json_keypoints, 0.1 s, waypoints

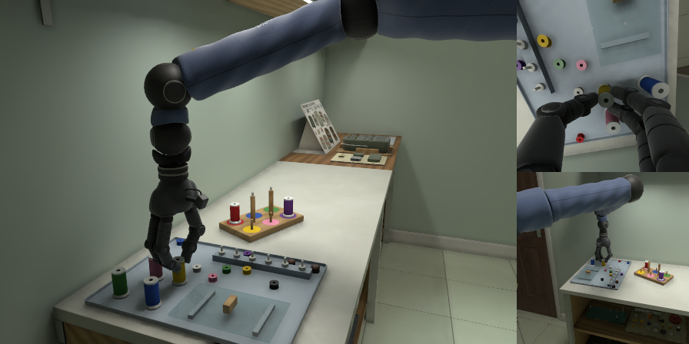R 843 -331 62, 0 0 -100, 28 96 0, 15, tips 0 -18 176, 15 21 178, -15 19 178. Base. Camera 408 299 450, 36 -90 -26, -93 -37 -1
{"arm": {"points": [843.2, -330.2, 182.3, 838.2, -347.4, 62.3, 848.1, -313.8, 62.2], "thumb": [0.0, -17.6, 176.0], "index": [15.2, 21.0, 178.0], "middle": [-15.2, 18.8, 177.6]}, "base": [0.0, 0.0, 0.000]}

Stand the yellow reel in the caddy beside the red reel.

{"arm": {"points": [842.6, -333.9, 199.8, 839.7, -344.0, 79.9, 845.4, -324.5, 79.8], "thumb": [0.0, -7.5, 172.2], "index": [15.2, 11.2, 175.0], "middle": [-15.2, 11.2, 174.9]}, "base": [-0.2, 0.6, 0.000]}
